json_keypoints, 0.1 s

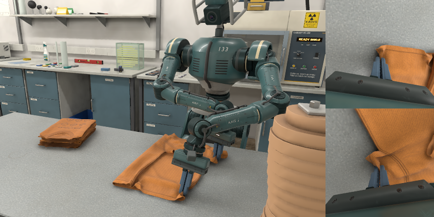R 335 152 815, 0 -5 -100, -14 -99 5, 4. L 617 147 817, 31 -5 -95, 10 -99 9, 3. Base. Camera 1231 451 1302, -81 -51 -29, -54 84 2
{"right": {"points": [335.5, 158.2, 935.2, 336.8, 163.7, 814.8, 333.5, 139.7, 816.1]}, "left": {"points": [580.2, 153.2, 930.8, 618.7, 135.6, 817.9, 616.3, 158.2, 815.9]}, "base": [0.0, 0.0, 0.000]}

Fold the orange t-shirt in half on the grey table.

{"right": {"points": [338.1, 148.0, 952.4, 338.3, 157.2, 832.2, 336.1, 133.9, 832.7]}, "left": {"points": [579.9, 147.4, 939.4, 619.9, 133.6, 826.6, 617.5, 155.8, 825.2]}}
